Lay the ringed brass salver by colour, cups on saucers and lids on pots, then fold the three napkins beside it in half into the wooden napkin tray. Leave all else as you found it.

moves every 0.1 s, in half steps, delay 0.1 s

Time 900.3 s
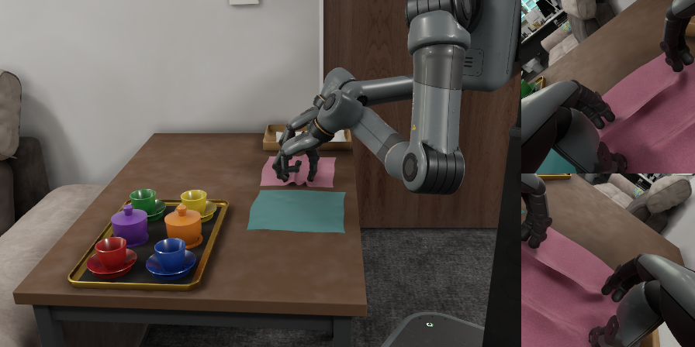C523 R519648625497599490400498509047t517514624i526576625m506577625r487540566e631601654 L514647588500599511598502481046t516486624i526424625m506424624r487460567e570606493

Rm500495500 Li499506500m500505500
Rt500506500i500495500m500494500 Lt501494500i499507500m500505500
Ri500495500m500494500 L496504499i499507499m500505500
Ri500495500m500494500 Li499507499m500505500
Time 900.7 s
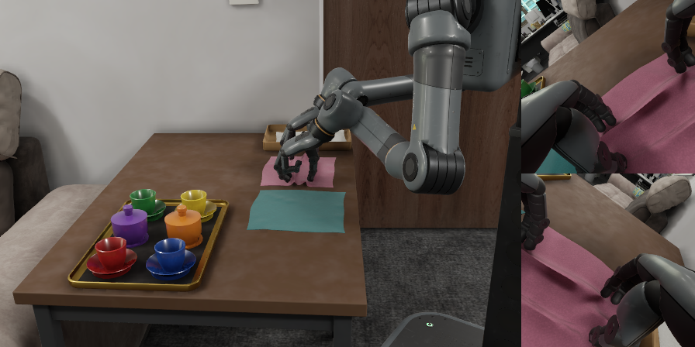C523 R519648625497599490400498509041t517514624i526571625m506573625r487540566e631601654 L514647588500599511598502481039t516486624i525431625m506430624r487460567e570606493

Rt500507500i500495500m500494500 Lt500499499i499506499m500505500
Ri500495500m500494499 L497506501m500505500
R500506500500500500500t500507499i500495500m500493499 Li500504500m500505500
Rt500508499i500495500m500494499 Lm500505500
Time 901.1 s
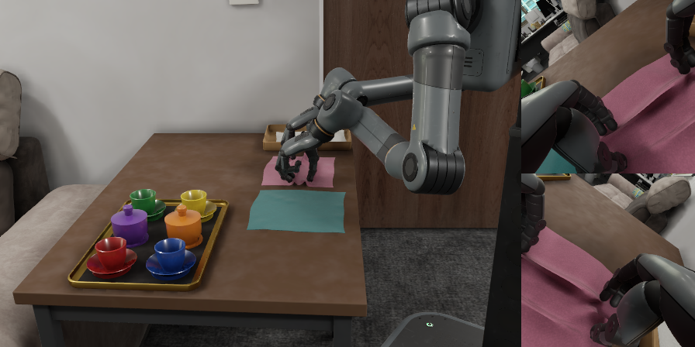C523 R519648625496599490400497509032t517518624i525565625m506568625r487540566e631601654 L514647588500599511598502481032t517486624i525439624m506436625r487460567e570606493

Rt500505499i500495500m500495500 Li500503500m500505500
Rt500503500i499495500m500495500 Li500504500m500506499
R499504502i499494500m500495500 Lm500506499
Ri499494500m500495500 Li500504500m500506499
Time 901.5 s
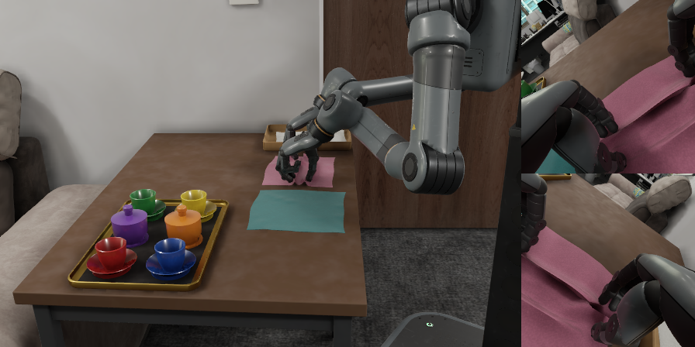C523 R519648625497599490400498509024t516520624i525560625m506561625r487540566e631601654 L514647588499599511598503481027t517484623i524443624m506439625r487460567e570606493

Ri499494500m500495500 Li500504500m500505500
Ri499493500m500495500 Li500504500m500505500
Ri499493499m500494500 L500506500i500504500m500505500
Rm500494500 Li500505500m500501500
